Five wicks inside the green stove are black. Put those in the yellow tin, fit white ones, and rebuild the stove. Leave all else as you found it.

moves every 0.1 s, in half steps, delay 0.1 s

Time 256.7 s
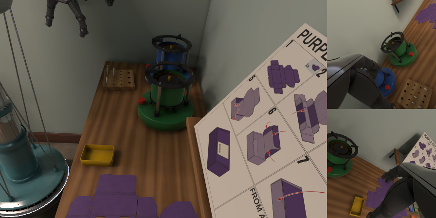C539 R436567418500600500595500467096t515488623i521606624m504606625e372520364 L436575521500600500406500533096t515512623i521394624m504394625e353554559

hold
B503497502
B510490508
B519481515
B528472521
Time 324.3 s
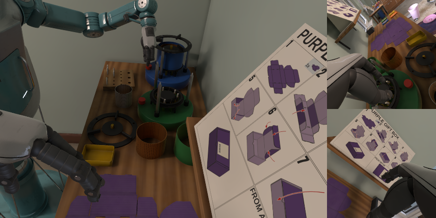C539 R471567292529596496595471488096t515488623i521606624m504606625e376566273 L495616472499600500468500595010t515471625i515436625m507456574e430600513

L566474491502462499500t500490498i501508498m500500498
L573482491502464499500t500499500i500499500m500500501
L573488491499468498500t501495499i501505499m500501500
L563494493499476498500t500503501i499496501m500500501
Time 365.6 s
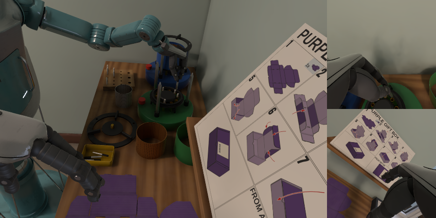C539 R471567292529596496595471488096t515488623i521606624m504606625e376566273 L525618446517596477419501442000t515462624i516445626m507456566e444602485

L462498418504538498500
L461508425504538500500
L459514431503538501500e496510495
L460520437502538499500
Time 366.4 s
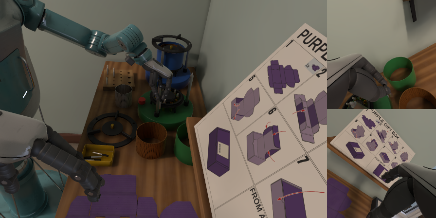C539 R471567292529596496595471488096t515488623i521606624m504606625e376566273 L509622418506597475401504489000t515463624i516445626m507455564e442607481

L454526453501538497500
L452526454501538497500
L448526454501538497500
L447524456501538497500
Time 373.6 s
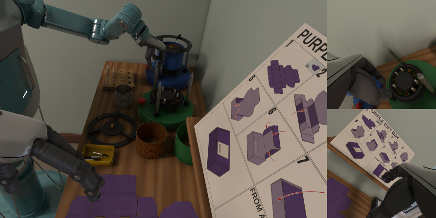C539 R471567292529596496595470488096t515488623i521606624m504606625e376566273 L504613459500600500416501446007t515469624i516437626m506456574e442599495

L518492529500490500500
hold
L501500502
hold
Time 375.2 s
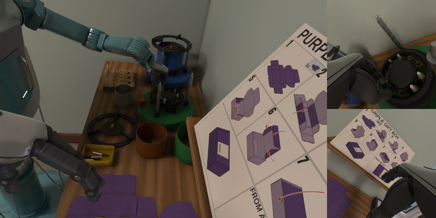C539 R471567292529596496595471488096t515488623i521606624m504606625e376566273 L508644466499600500421500438007t515469624i516437626m506456574e434611498

L500520500
L500512500
hold
hold
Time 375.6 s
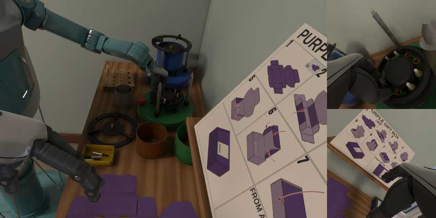C539 R471567292529596496595471488096t515488623i521606624m504606625e376566273 L509648466500600500421500438006t516468624i516437626m506456574e433612497

Lt499499501i500503500
Lt499497500i500505500
Lt499496500i500506500
Lt500495500i501507500
Lt500496500i501507500
Lt500496500i501507499
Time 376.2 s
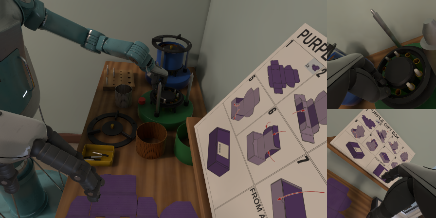C539 R471567292529596496595471488096t515488623i521606624m504606625e376566273 L509648466500600500421500438000t515464624i516442626m506456574e433612497

Lt500499500i501504499
Lt500495498i501508497m500500499
L499498498t500494498i501508497m500500497
L499484498t500492497i501509497
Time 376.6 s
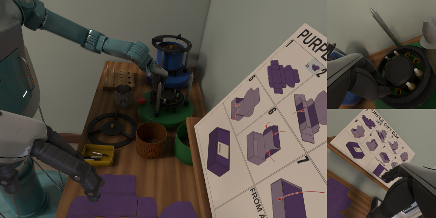C539 R471567292529596496595471488096t515488623i521606624m504606625e376566273 L509648466500600500421500438000t515463625i516445626m506456574e433612497

L499464498m500500497
L500434500t501493498m500500497
L500410500t501496499i501507498m500500497
L499396498500502500500i501506498m500500497
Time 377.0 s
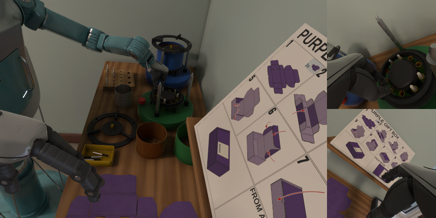C539 R471567292529596496595471488096t515488623i521606624m504606625e376566273 L508641466500600500421500439000t515462624i516445626m506456570e435610498

L495394494498506501500e525454502
L482416480499512503500e520462500
L468446460499516503500i501505499
L453484436497522503500
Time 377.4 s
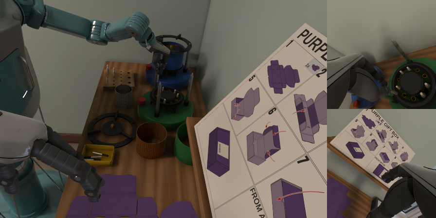C539 R471567292529596496595471488096t515488623i521606624m504606625e376566273 L507621464499600499419499442000t515463624i516446626m506456567e439602498

L442512421495526504500
L436530415495530504500e495512498
L434536414495534504500e500492509
L435536416496536506500e505480511
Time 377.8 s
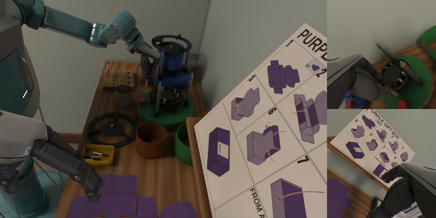C539 R471567292529596496595471488096t515488623i521606624m504606625e376566273 L497620451497600498411497455000t515463624i516446626m506456567e439604495

L435536416496536506500e510480502
L435536416496536506500t501494499i501506498e509494487
L435536416496536506500t501493498
L436536413496536506500t501494498
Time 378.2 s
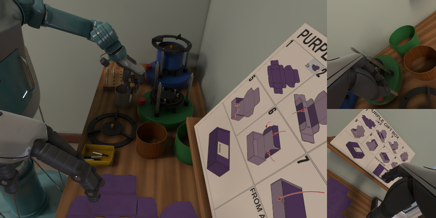C539 R471567292529596496595471488096t515488623i521606624m504606625e376566273 L481629431493600497402492483000t515463624i517446626m506456567e441601495

L436536413498536505500t501495498i500505498
L436536413499534507500
L436536415499532507500m500500501
L437534417498528505500t501495499e503520444
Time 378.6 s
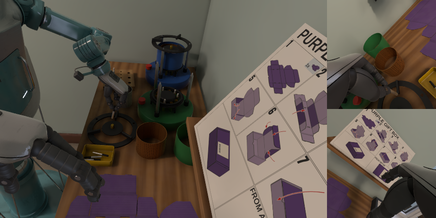C539 R471567292529596496595471488096t515488623i521606624m504606625e376566273 L467636413488599498401488509000t515463624i516446626m506456567e442607486

L440532422497524503500e501516445
L454524440499516503500
L469516461499510503500
L484508481
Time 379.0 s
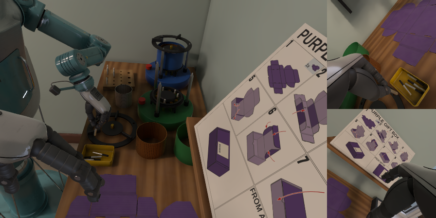C539 R471567292529596496595471488096t515488623i521606624m504606625e376566273 L455643397485599500405485526000t515463624i516446626m506456568e442611474

hold
hold
hold
hold
L503508501501500506500
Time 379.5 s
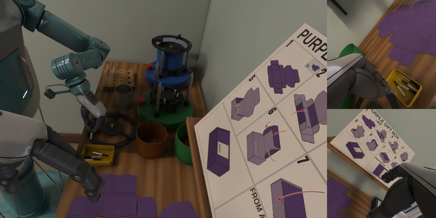C539 R471567292529596496595471488096t515488623i521606624m504606625e376566273 L453644394484599500405485528000t515463624i516446626m506456568e441612472

L503516501500500513500
L504526500499500522500
L506536499500500529500
L506556499500500524500
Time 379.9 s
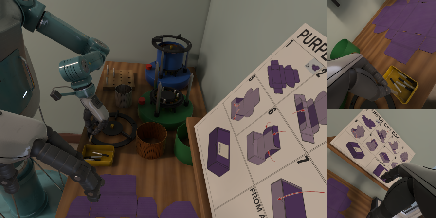C539 R471567292529596496595471488096t515488623i521606624m504606625e376566273 L453648394472596500408473528000t516463624i516446626m506456568e441613473

L504572500500500515500
L500566500
L500544500
L500522500500500500500
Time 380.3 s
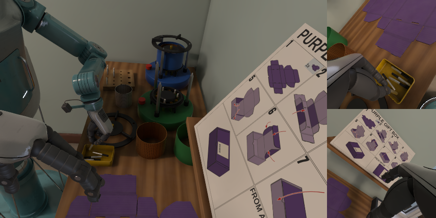C539 R471567292529596496595471488096t515488623i521606624m504606625e376566273 L453661394463593501411464528000t516463624i516446626m506456568e438617473

hold
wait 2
Lt500497499i500502499
Lt500499500i500501500
Lt500501500i500499500
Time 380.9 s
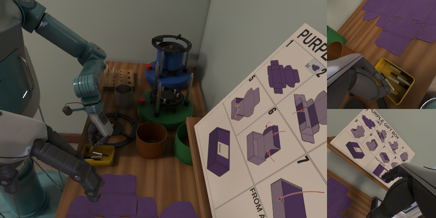C539 R471567292529596496595471488096t515488623i521606624m504606625e376566273 L453662394463593501411464528000t515463624i516445626m506456568e437618473

Lt500502500i500499500
Lt500503500i500498500
Lt500503500i499497500
Lt500505500i499493500m500500502
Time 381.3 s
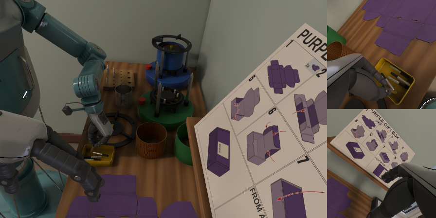C539 R471567292529596496595471488096t515488623i521606624m504606625e376566273 L453662394463593501411464528000t515465625i516444626m506456568e437618473

hold
Lt500502500m500500502
Lm500500502
Lm500500502
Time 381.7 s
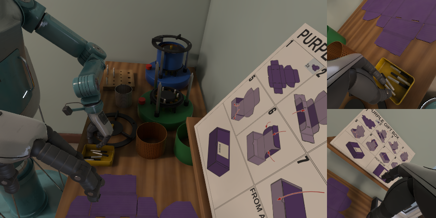C539 R471567292529596496595471488096t515488623i521606624m504606625e376566273 L453662394463593501411464528007t515469625i515437626m506456571e437618473

Lm500500502
Lm500500502
hold
L500490500i500500499
L500476500m500501501
L504460505500502500500
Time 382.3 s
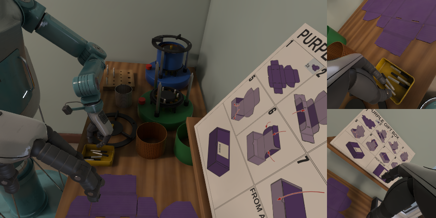C539 R471567292529596496595471488096t515488623i521606624m504606625e376566273 L453661394463593501411464528007t515469625i515437625m506456573e437618473

L510450511501506497500
L523454531502510495500e517468527
L538472559504516494500
L550486580505522491500
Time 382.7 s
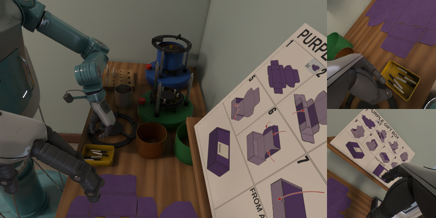C539 R471567292529596497595471488096t515488623i521606624m504606625e376566273 L457652399466594503412466532007t515469625i515437625m506457574e440614475

L553494590504524489500
L549494596506526489500
L542494600505528487500
L532494602505530487500
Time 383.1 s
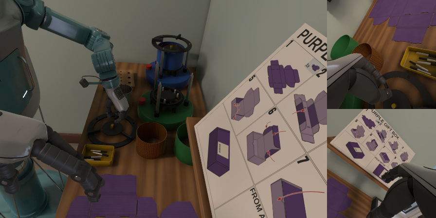C539 R471567292529596497595471488096t515488623i521606624m504606625e376566273 L468650419475596512416472547007t515469625i515437625m506457574e439608492

L525494605504532485500
L516494607502532486500
L506492609501532484500e441458596
L496494610501534484500
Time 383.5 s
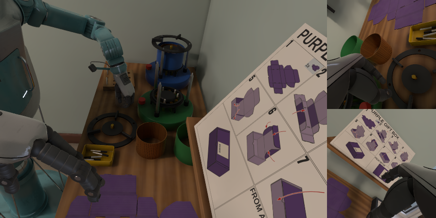C539 R471567292529596497595471488096t515488623i521606624m504606625e376566273 L473649438487597518425478563007t515469625i515437625m506457574e430602511

L484494609501534484500
L474494607500532485500
L465494605498532486500
L456494604498532486500
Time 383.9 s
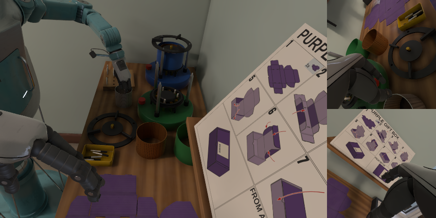C539 R471567292529596497595471488096t515488623i521606624m504606625e376566273 L471648461504598520440486579007t515469625i515437625m506457574e413592530

L448496601498532486500
L439498597496530486500
L432498591497528488500
L430496587497524488500
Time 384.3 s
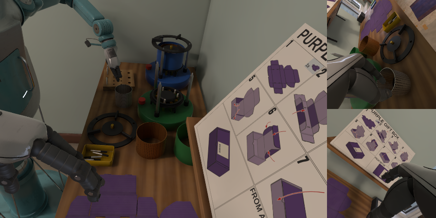C539 R471567292529596497595471488096t515488623i521606624m504606625e376566273 L458647485519597514461495592007t515469625i515437625m506457574e392574541

L430496583496522491500e416438499
L439496568497518493500
L457498544497512495500
L474500525498508496500
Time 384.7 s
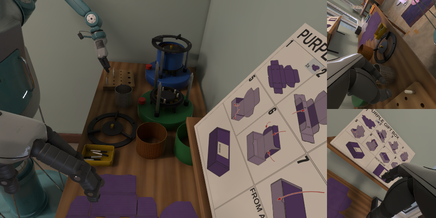C539 R471567292529596497595471488096t515488623i521606624m504606625e376566273 L445646500528596508474499597007t515469625i515437625m506457574e374560541

L489500510
hold
hold
L502512499
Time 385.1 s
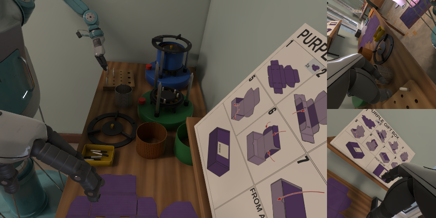C539 R471567292529596496595471488096t515488623i521606624m504606625e376566273 L443646502529596507476500597007t515469625i515437625m506457574e370559541

L503528501
L503546503501500502500
L503558501
L503552501
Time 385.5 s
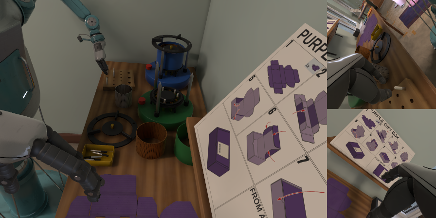C539 R471567292529596496595471488096t515488623i521606624m504606625e376566273 L443653503528596507476500597007t515469625i515437625m506457574e373562541

L502538499
L500526500
L500520500
L500512500
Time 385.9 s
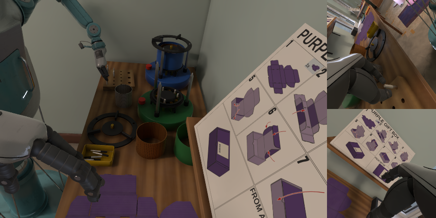C539 R471567292529596496595471488096t515488623i521606624m504606625e376566273 L444661503528596507476500597007t515469625i515437625m506457574e378566542

hold
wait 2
Lt500494500i500504501
hold
Lt500494500i501505500
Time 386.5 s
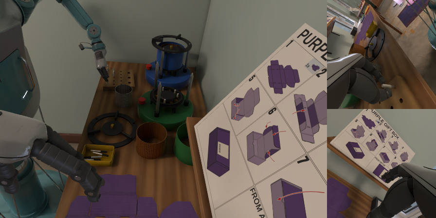C539 R471567292529596496595471488096t515488623i521606624m504606625e376566273 L444662503528596507476500597006t515468625i515438625m506457574e378567542

Lt500495500i501507500
Lt500495500i501507500
Lt500499499i500503499
Lt501495498i501506497m500500499
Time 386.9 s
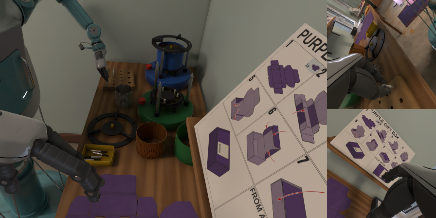C539 R471567292529596496595471488096t515488623i521606624m504606625e376566273 L444662503528596507476500597000t515462625i516443627m506457574e378567542

Lt501492497i501507497m500500497
L500492500
L500478500t501489497i501508497m500500497
L504456498t501490498m500500497
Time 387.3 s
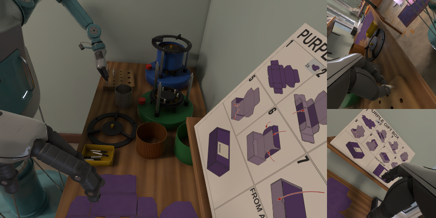C539 R471567292529596496595471488096t515488623i521606624m504606625e376566273 L444661502528596507476500597000t515462624i516444626m506457572e378567542

L508430494
L523416483t501491498m500500497
L541420470
L558430458500502500500m500500497
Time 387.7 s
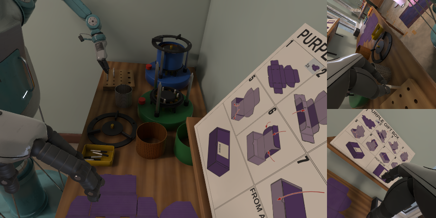C539 R471567292529596496595471488096t515488623i521606624m504606625e376566273 L445650502528596507476500597000t515461625i516444626m506457569e374562542

L570440450
L573446449
L574446446m500499498
L574446446499502498500
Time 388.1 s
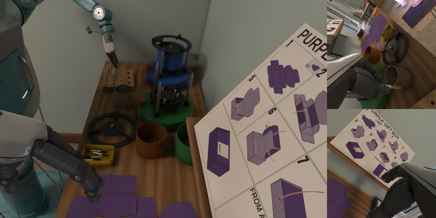C539 R471567292529596496595471488096t515488623i521606624m504606625e376566273 L459634491528596507477499597000t515461625i516444626m506456566e383566542

L575446448
L573446449
L572446447
L572446447
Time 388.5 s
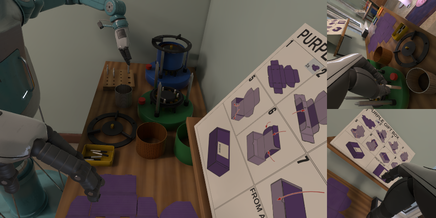C539 R471567292529596496595471488096t515488623i521606624m504606625e376566273 L473624481528596507478500598000t515461625i516444626m506455565e399577539

L572446447500502500500e591520454
L572446447e591512445
L574446446e587502440
L572448447
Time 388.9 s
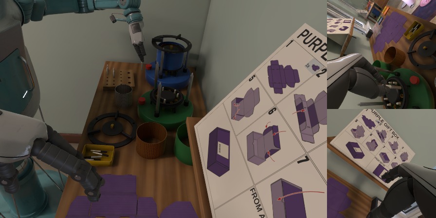C539 R471567292529596496595471488096t515488623i521606624m504606625e376566273 L490611469528596506479500598000t515461625i516444626m506455564e419582529

L570448450501502497500
L558458458
L539470471
L521484484
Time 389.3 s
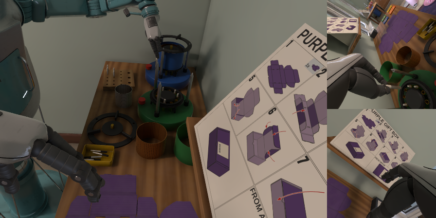C539 R471567292529596496595471488096t515488623i521606624m504606625e376566273 L505601458528596506480499598000t515461625i516444626m506455564e434580515

L508494494
hold
hold
hold
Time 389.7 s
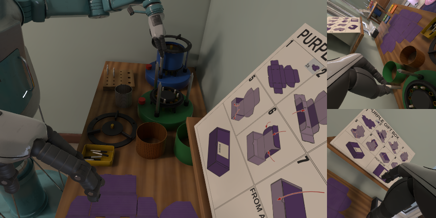C539 R471567292529596496595471488096t515488623i521606624m504606625e376566273 L508599456529596506480499598000t515461625i516444626m506455564e437579512

L500514504
L499532507t502491497
L497562512
L496584515497500499500
